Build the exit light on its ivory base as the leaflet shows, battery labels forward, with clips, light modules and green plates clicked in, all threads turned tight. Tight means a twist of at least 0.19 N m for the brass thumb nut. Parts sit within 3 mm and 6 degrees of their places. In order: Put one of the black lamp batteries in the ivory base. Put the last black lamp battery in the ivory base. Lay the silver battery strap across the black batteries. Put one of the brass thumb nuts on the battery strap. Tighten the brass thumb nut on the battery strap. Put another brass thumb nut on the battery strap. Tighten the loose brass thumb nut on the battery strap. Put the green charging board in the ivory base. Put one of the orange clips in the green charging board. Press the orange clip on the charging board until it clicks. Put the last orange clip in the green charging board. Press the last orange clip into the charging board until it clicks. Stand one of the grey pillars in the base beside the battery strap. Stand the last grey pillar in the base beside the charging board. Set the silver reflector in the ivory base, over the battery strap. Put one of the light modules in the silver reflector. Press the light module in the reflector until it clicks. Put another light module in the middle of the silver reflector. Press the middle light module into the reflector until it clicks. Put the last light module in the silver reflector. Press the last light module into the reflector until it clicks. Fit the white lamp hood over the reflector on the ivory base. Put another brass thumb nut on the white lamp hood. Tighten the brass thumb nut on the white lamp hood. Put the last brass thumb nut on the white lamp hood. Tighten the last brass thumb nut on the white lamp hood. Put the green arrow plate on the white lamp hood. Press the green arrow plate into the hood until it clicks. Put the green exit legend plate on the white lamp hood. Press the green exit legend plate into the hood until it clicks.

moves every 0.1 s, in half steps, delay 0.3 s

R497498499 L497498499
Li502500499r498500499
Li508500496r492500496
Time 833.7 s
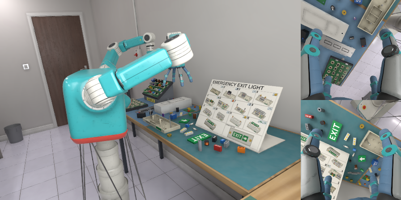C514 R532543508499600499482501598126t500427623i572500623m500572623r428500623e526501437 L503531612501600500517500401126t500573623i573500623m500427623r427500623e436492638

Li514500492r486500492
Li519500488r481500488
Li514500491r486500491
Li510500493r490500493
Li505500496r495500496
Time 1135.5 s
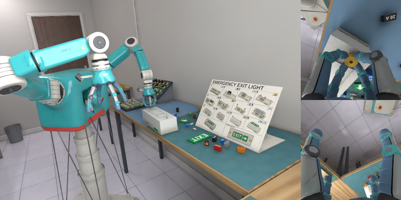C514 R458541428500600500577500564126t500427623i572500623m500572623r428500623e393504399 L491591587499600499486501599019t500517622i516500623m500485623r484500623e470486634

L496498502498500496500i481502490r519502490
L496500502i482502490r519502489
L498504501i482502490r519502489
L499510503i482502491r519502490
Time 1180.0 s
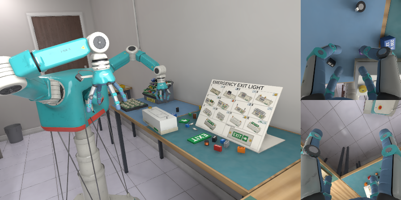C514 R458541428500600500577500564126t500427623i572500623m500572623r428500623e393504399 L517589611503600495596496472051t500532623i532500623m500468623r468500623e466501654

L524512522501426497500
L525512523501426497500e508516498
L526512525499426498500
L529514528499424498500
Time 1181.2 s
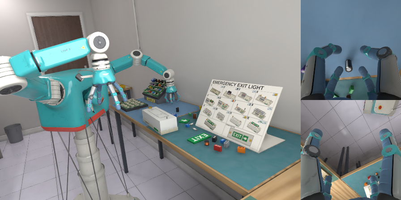C514 R458541428500600500577500564126t500427623i572500623m500572623r428500623e393504399 L536600628507600504528494596051t500532623i532500623m500468623r468500623e473510650

hold
hold
B508500496
B523500489
B536499481
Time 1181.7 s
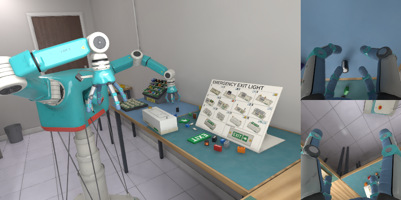C514 R458542428500600500577500564126t500427623i572500623m500572623r428500623e393504399 L537600628507600505523494597051t500532623i532500623m500468623r468500623e474511649

B546499474
L501500497 B553499471
R496496500 B555498474
L502498499 B551497478
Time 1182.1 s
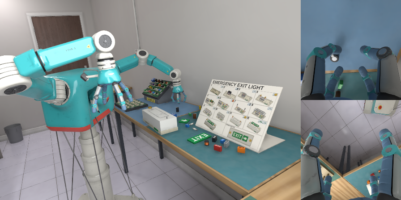C514 R465542423500600500579500561126t500427623i572500623m500572623r428500623e399504397 L551600621507600504527494596051t500532623i532500623m500468623r468500623e485511645

B543497484
R496496502 L495494504 B530496495
L492494506 B515495505
hold
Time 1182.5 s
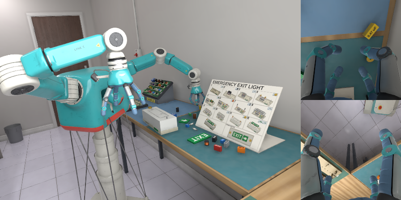C514 R476542411499600500585500553126t500427623i572500623m500572623r428500623e407504392 L581600599507600504536494593051t500532623i532500623m500468623r468500623e517511630

hold
hold
hold
L500498500
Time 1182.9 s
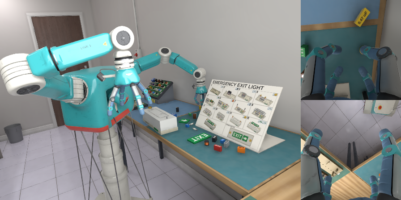C514 R481541410500600500585500553126t500427623i572500623m500572623r428500623e413504390 L586600598508600504536494593051t500532623i532500623m500468623r468500623e526511627

hold
hold
hold
L519498502 B500500500
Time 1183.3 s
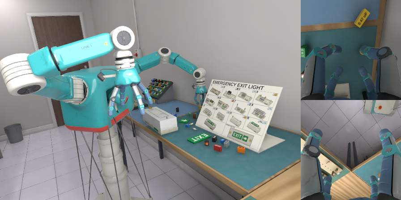C514 R481541410500600500585500553126t500427623i572500623m500572623r428500623e413504390 L586600598508600504536494593051t500532623i532500623m500468623r468500623e526511627

L538498504
L545498505
L538498506499498498500
L522498505
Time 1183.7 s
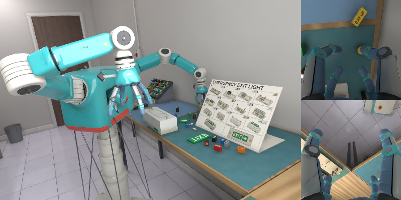C514 R481541410500600500585500553126t500427623i572500623m500572623r428500623e414504390 L589600598508600504536494593051t500532623i532500623m500468623r468500623e527512626

hold
L500496500
hold
L500500500t500496500i496500500m500503501r503500501
